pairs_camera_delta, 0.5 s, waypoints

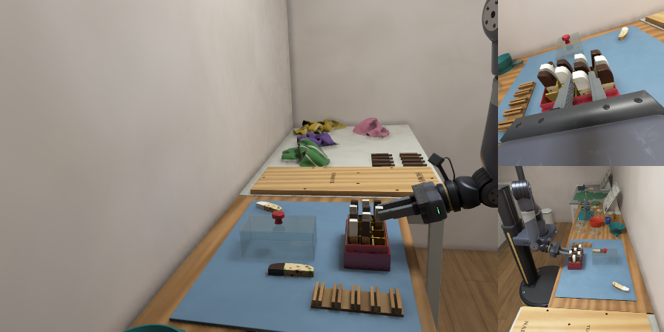R 306 104 880, -90 27 34, 26 -30 92, 30. Base. Camera 463, -8 -96 -27

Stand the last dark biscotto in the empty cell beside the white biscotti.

position x=+5 y=-56 z=-26 rotation rx=-0.3 ry=-0.2 rz=+0.5 | base forward=+0 left=+1 turn_left=+0.0
